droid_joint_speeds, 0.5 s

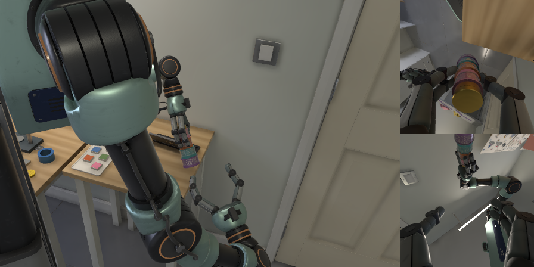R joints 9 4 39 112 -110 131, 361 -65 214, 0 90 43, -98 8 -17, 85, tips 0 -51 146, 12 51 146, -12 51 147. L joints -8 8 109 40 -95 -120, 387 144 175, 5 -54 -84, 61 68 -40, 35, tips 0 28 145, 12 -25 146, -12 -23 146. Torso joints 871. Base. Camera 4 -591 804, 41 70 -58, 88 -46 7

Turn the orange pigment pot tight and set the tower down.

[0.01, 0.00, -0.01, 0.00, 0.00, -0.01, 0.32, 0.000, 0.000, 0.000, 0.000, 0.000, 0.000, 0.000, 0.000, 0.000, 0.13, -0.18, -0.20, -1.10, -0.16, 0.60, 0.84, 0.000, -0.003, -0.002, 0.000, 0.002, -0.001, 0.000, 0.002, -0.001, 0.000, 0.000, 0.000, 0.000]
